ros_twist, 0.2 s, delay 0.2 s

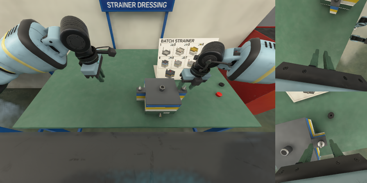R 466 -264 170, 8 0 -100, 0 -100 0, 54. L 465 174 245, 15 -1 -99, -99 -1 -15, 16. Base. Head 0 54. Camera 150 0 570, 58 0 -81, 0 -100 0

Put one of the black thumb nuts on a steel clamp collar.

right_twist: {linear: {x: 0.043, y: -0.043, z: 0.094}, angular: {x: 0.00, y: 0.04, z: 0.17}}
right_gripper: {position: 0.054}
left_twist: {linear: {x: 0.000, y: 0.000, z: 0.000}, angular: {x: 0.00, y: 0.00, z: 0.00}}
left_gripper: {position: 0.016}
cmd_vel: {linear: {x: 0.000, y: 0.000}, angular: {z: 0.00}}
head: {pan: 0.00, tilt: 0.00}
